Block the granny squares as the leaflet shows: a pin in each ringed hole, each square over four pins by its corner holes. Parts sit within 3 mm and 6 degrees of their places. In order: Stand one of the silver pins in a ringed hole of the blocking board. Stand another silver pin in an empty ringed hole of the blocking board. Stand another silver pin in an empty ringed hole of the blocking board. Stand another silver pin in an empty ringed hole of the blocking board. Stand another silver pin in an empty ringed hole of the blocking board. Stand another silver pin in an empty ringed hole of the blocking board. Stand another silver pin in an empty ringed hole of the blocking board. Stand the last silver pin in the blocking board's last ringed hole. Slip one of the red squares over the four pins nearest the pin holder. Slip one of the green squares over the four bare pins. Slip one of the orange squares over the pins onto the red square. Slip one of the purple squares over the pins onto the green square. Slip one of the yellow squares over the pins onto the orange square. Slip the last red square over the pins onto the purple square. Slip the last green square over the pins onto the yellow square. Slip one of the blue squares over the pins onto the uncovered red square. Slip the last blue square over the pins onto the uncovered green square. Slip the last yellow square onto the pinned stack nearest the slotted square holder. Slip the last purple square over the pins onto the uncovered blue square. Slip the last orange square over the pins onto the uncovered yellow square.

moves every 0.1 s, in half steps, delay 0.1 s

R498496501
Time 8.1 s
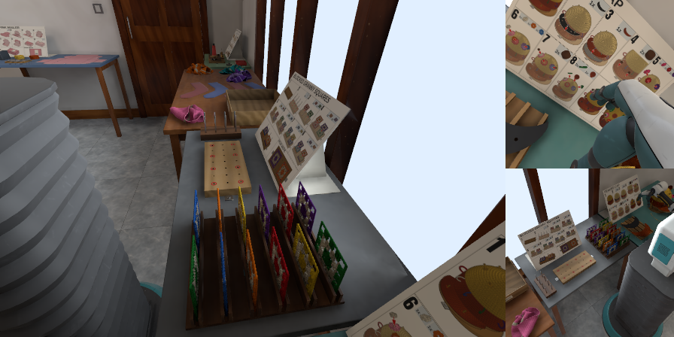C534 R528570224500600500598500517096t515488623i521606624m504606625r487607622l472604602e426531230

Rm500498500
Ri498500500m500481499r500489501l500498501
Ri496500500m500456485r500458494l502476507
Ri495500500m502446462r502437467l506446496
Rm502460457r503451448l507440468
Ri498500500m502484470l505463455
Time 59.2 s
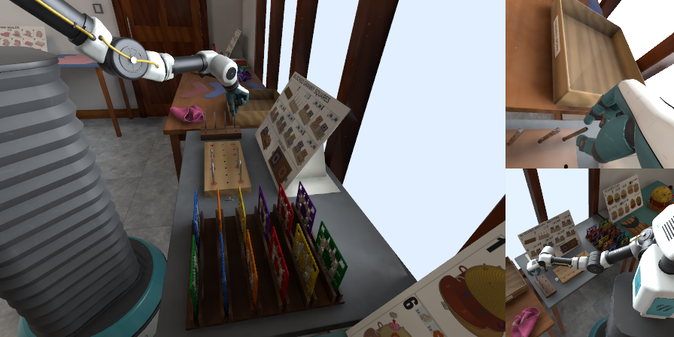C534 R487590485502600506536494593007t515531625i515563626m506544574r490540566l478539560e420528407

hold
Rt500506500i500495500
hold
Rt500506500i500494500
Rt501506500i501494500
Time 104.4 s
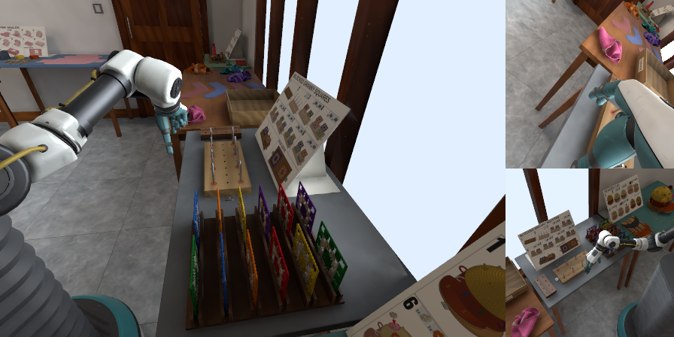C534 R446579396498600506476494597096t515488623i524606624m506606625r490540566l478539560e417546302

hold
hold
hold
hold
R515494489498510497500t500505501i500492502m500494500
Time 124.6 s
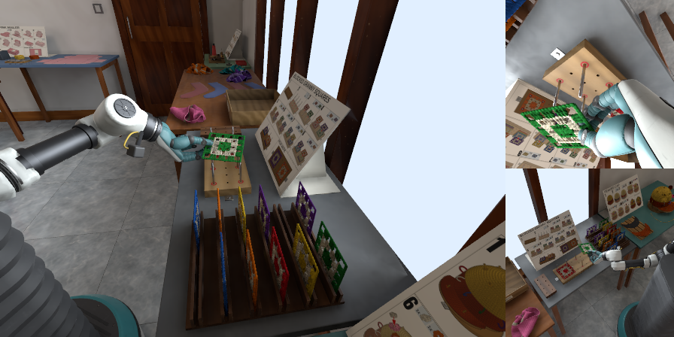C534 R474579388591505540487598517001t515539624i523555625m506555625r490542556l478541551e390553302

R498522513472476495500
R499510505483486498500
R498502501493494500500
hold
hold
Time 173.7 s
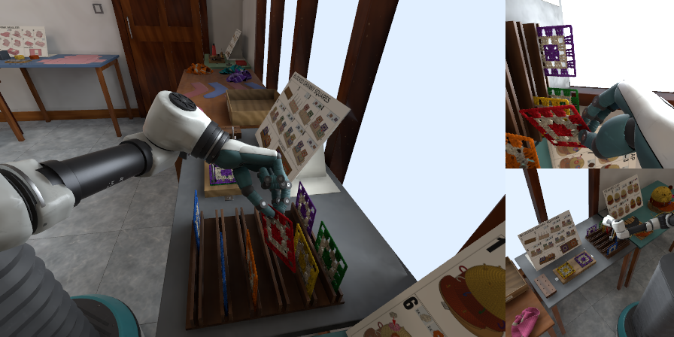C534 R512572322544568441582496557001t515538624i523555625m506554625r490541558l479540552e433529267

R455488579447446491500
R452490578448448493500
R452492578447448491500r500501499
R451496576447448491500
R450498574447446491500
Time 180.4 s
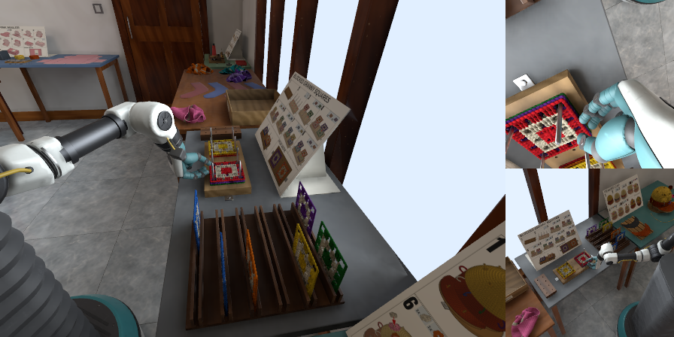C534 R470599392567546558452587487012t515533624i523560625m506560625r490540566l479539559e402550306

R485454474520532498500
R500450456529550497500
R520448438533562497500i500501500
R535448429536568498500
R546452428537568500500
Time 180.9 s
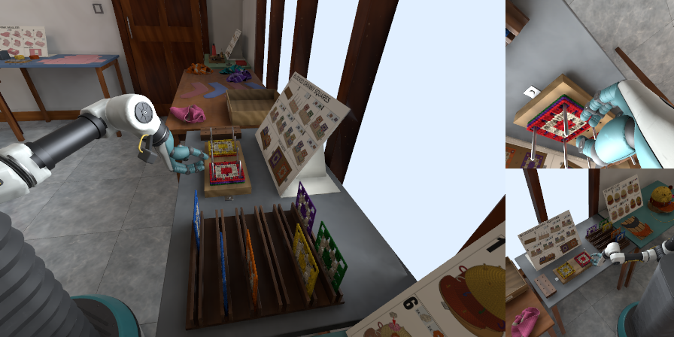C534 R470588382584536540453586519020t515530624i524565625m506564625r490540566l479539559e398552296

R555456431536570502500
R562462432537570504500
R568466433537570504500
R575472434538570506500
R577476437537568509500
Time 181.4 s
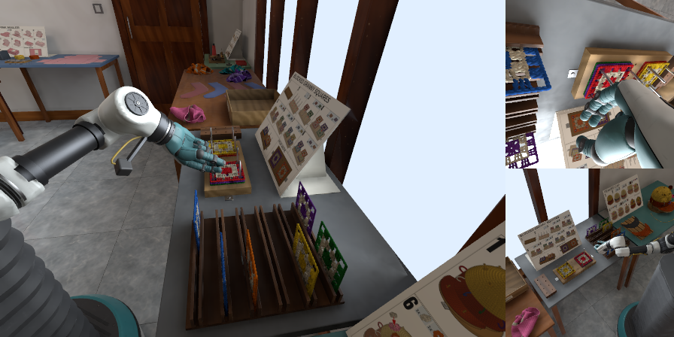C534 R485578362594533494479571567020t515530624i524564625m506564625r490540566l479539559e408548283

R580480438540566509500
R584484441542566508500
R585490440543566507500
R588490440545564506500
R585494440547562505500
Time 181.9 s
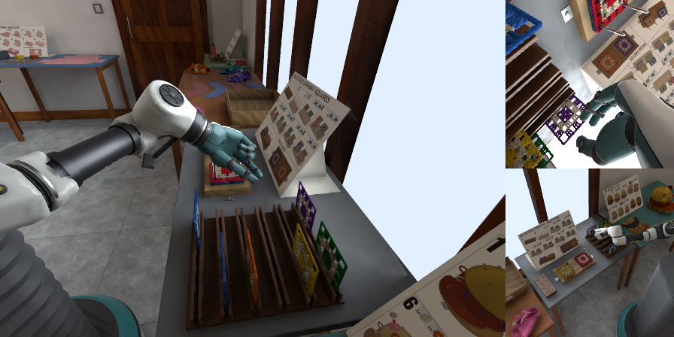C534 R506575344576549457523542588020t515530624i524564625m506564625r490540566l479539559e427537276

R585498440549564504500
R581502440548564503500
R578504439547562501500
R574506439547562498500
R567508441546562496500
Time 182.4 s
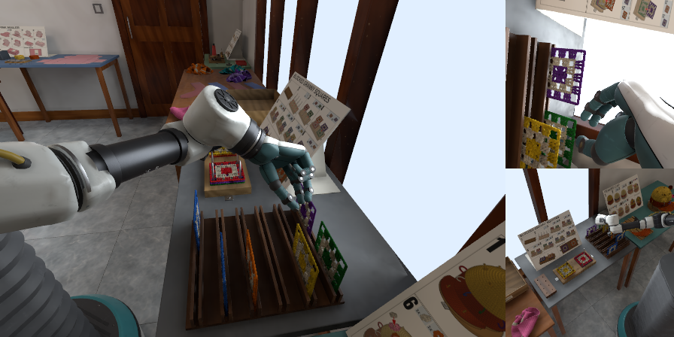C534 R528576328545573448569508572020t515530624i524564625m506564625r490540566l479539559e440526273

R554508449541560495500
R540508457536556495500
R524506473528542496500
R510504485517530497500
R500500496508516498500
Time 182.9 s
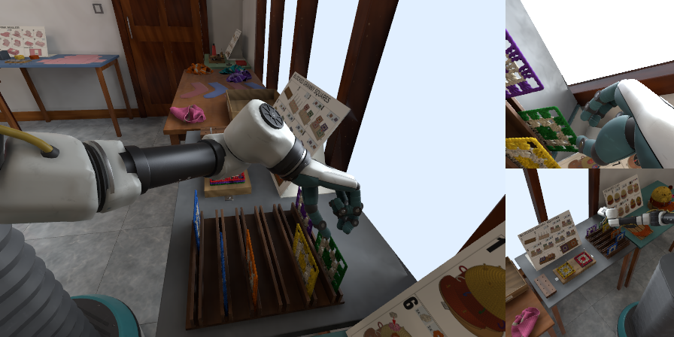C534 R540580315524588460595487529020t515530624i524564625m506564625r490540566l479539559e443523278

R497498499
hold
hold
R496514500
R496532500
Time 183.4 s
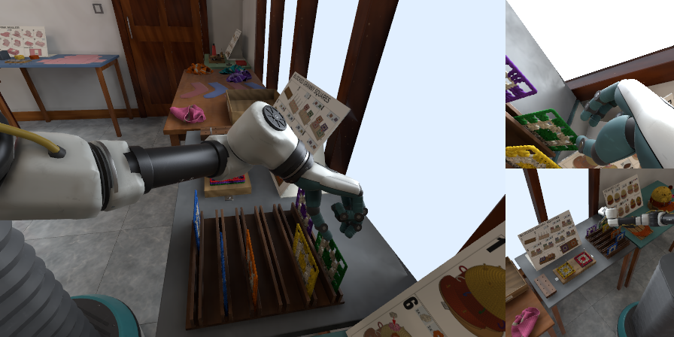C534 R541580315522589461596485522020t515530624i524564625m506564625r490540566l479539559e443524279

R496538500t501504499i500499499m500498499
R497530502t500504500i500496500m500496500
R497516502
Rt500502501m500497501
Rt500503500i500496500m500496500
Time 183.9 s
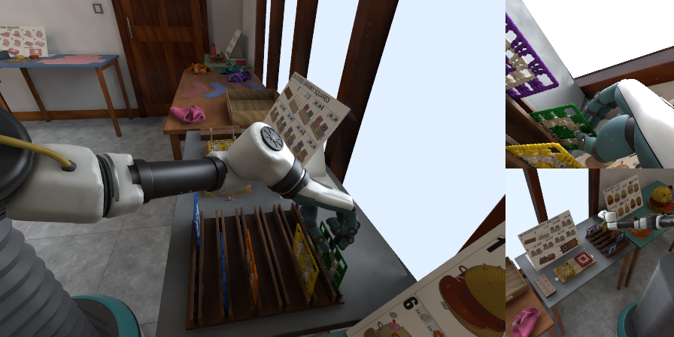C534 R540588315522589461596486522013t515533624i524561625m506561625r490540566l479539559e441528284

Rt500504500i500496500m500495500
Rt500504500i500496500m500495500
Rt500504500i500496500m500495500
Rt500499500i500496500m500499500
Ri500495500
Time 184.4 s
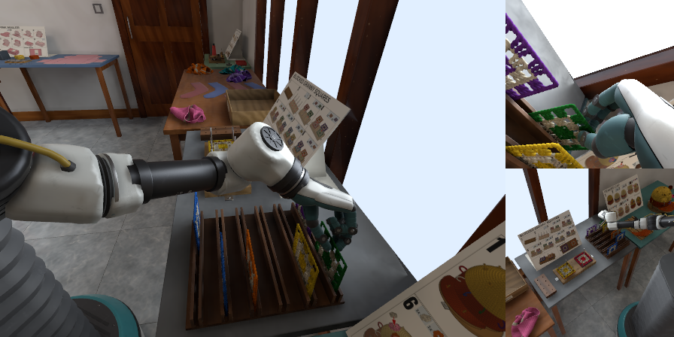C534 R540588315522589461596486522004t515537625i524556625m506555626r490540566l479539559e441528284

Rt500504499i500499500m500498499
Rt501511497i499498499m500495498r500500499l500500499
Rt501516495i499496498m499493497r500500497l501500497
R497492499t501516494i498494497m499492496
R498470501t501515495r500500497l501501497
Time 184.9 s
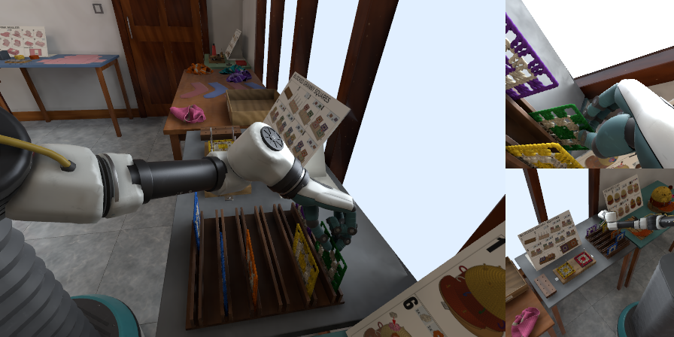C534 R540588315522589461596486522002t515538624i524555626m506554625r490540564l479539557e441528284

R498446504497496499500r500500497
R493436516487486498500t502514495l500500498
R481442532473474497500r500500497l500500498
R465454564460460495500
R450464591450450494500r500501497l500501498
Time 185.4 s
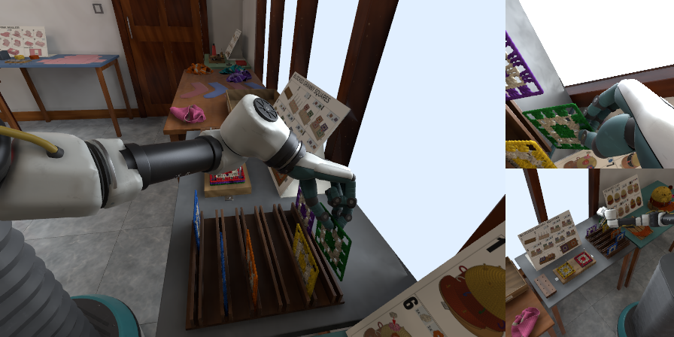C534 R539576319529583453592488536001t515538624i523555625m506554625r490540560l479540554e443525279

R438474609448448493500
R433478612448448493500
R429482610448450493500t501514495r499501499l500501498
R427484606449450492500
R423488607449450492500
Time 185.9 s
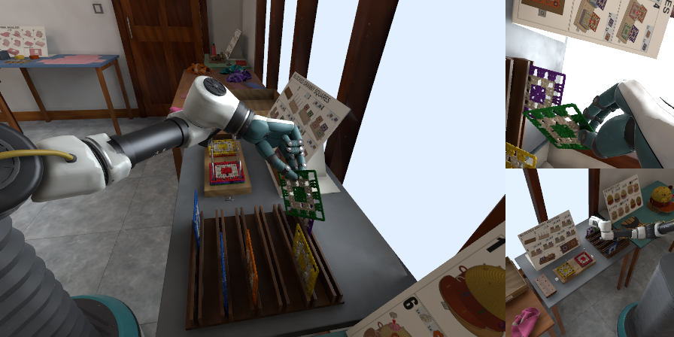C534 R524569346559555441566510575001t515538624i523555625m506554625r490542557l478542551e432536293

R422490602449450492500r500501499
R420494601449450492500
R419496600449450492500
R419498600449450492500
R419500597449450492500
